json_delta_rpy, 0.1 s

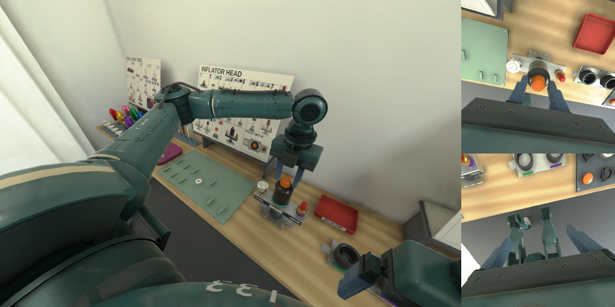R 244 -99 215, 0 0 -100, 0 -100 0, 110. L 440 115 175, -1 -1 -100, -1 -100 1, 40. Base. Camera 98 53 496, 63 49 -60, 61 -79 0

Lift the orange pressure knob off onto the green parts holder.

{}
